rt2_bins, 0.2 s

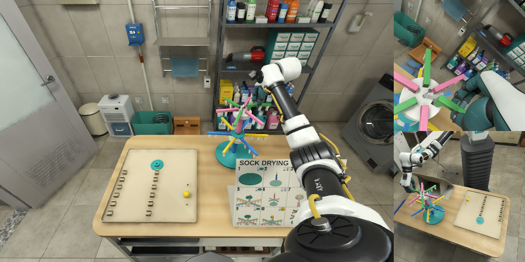R 503 -615 356, -1 3 -100, 89 -45 -2, 6, tips 14 35 124, 23 56 126, 5 56 125, -10 43 56, -22 42 51. Base. Head -30 42. Camera 64 -49 790, 64 -37 -67, -50 -87 0

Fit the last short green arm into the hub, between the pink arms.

0 128 128 127 128 128 128 255 128 128 128 128 128 128 128 128 128 128 128 128 128 128 128 128 128 128 128 128
